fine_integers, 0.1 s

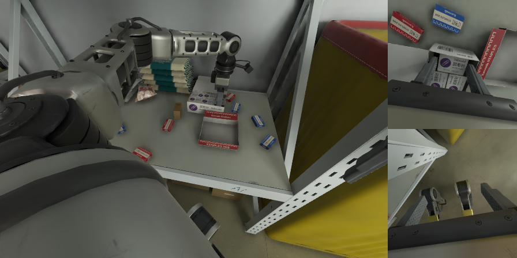R 330 -87 728, 0 0 -100, 0 -100 0, 110. L 531 359 570, 0 0 -100, -85 -53 0, 60. Base. Head 47 46. Camera 96 59 922, 48 51 -72, 73 -69 0
33038,-8692,72789,31413,-3,-7,11000,53099,35867,56993,27464,-15232,7,5956,0,0,0,8140,7988

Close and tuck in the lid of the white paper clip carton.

33018,-8705,72808,31416,-2,2,11000,53098,35868,61093,27468,-15228,31,5956,2,3,0,8133,7987
